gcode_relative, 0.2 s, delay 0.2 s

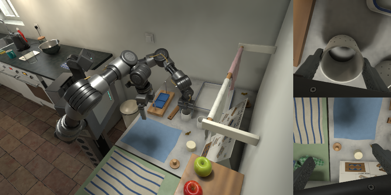R 451 -75 396, 0 0 -100, 0 100 0, 110. L 605 240 53, 0 0 -100, 98 -19 0, 71. Base. Camera 714 -653 1026, -30 69 -66, 95 28 -14

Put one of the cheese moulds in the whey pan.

T2 G91 G1 X-0.4 Y0.7 Z21.1 A0.0 B0.0 C0.0 S68.7
